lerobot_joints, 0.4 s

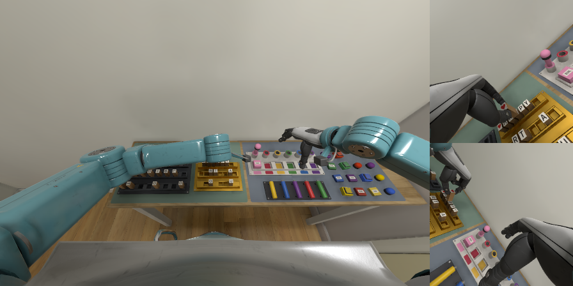R joints 27 70 -34 134 48 -66 39, 399 -272 202, 0 -1 -100, 96 30 0, 96, tips 15 -12 123, 21 106 124, 4 106 125. L joints 57 11 -81 103 18 -95 82, 432 -20 127, 0 0 -100, -100 -1 0, 3, tips 15 -33 124, 16 -58 126, 6 -44 64. Torso joints 396. Base. Head 0 53. Camera 116 0 624, 61 0 -80, 0 -100 0
{"right_j1.pos": 26.9, "right_j2.pos": 70.4, "right_j3.pos": -33.8, "right_j4.pos": 133.9, "right_j5.pos": 48.0, "right_j6.pos": -66.0, "right_j7.pos": 38.8, "right_grip.pos": 100, "right_thumb_x.pos": 15.0, "right_thumb_y.pos": -12.0, "right_thumb_z.pos": 123.1, "right_index_x.pos": 21.2, "right_index_y.pos": 105.6, "right_index_z.pos": 124.3, "right_middle_x.pos": 4.0, "right_middle_y.pos": 106.3, "right_middle_z.pos": 125.3, "left_j1.pos": 57.0, "left_j2.pos": 10.8, "left_j3.pos": -80.9, "left_j4.pos": 103.0, "left_j5.pos": 17.9, "left_j6.pos": -95.2, "left_j7.pos": 82.4, "left_grip.pos": 3, "left_thumb_x.pos": 15.2, "left_thumb_y.pos": -32.7, "left_thumb_z.pos": 124.2, "left_index_x.pos": 15.7, "left_index_y.pos": -58.1, "left_index_z.pos": 125.6, "left_middle_x.pos": 6.4, "left_middle_y.pos": -44.0, "left_middle_z.pos": 64.5, "t1.pos": 395.7, "forward.pos": 0.0, "left.pos": 0.0, "turn_left.pos": 0.0, "pan.pos": 0.1, "tilt.pos": 52.7}

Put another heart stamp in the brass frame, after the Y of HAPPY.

{"right_j1.pos": 26.9, "right_j2.pos": 70.4, "right_j3.pos": -33.8, "right_j4.pos": 133.9, "right_j5.pos": 47.9, "right_j6.pos": -66.0, "right_j7.pos": 38.8, "right_grip.pos": 100, "right_thumb_x.pos": 15.0, "right_thumb_y.pos": -12.0, "right_thumb_z.pos": 123.1, "right_index_x.pos": 21.2, "right_index_y.pos": 105.6, "right_index_z.pos": 124.3, "right_middle_x.pos": 4.0, "right_middle_y.pos": 106.3, "right_middle_z.pos": 125.3, "left_j1.pos": 55.3, "left_j2.pos": 0.0, "left_j3.pos": -82.9, "left_j4.pos": 86.2, "left_j5.pos": 14.3, "left_j6.pos": -88.3, "left_j7.pos": 82.6, "left_grip.pos": 0, "left_thumb_x.pos": 16.1, "left_thumb_y.pos": -47.3, "left_thumb_z.pos": 119.5, "left_index_x.pos": 17.7, "left_index_y.pos": -44.0, "left_index_z.pos": 120.6, "left_middle_x.pos": 6.4, "left_middle_y.pos": -45.0, "left_middle_z.pos": 62.5, "t1.pos": 396.0, "forward.pos": 0.0, "left.pos": 0.0, "turn_left.pos": 0.0, "pan.pos": 0.0, "tilt.pos": 52.7}
